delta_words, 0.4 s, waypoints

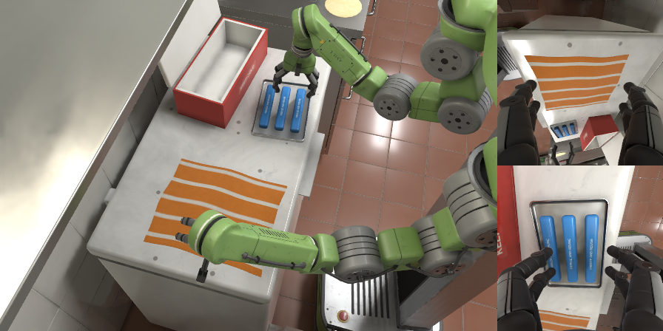R 132 1011 947, -6 100 1, 98 6 -19, 82, tips 18 -49 147, 18 49 147, -18 49 147, -18 -49 147. L -93 940 410, -11 92 39, -95 -22 24, 126, tips 18 74 147, 18 -74 147, -18 -74 147, -18 74 147. Base. Camera 1108, -1 84 55, 100 1 0

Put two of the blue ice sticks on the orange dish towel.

R left 6 down 58 near 18 tipnear 1 tipright 4 open 1t500500500i500500500m500500500r500500500 L right 0 B500500500
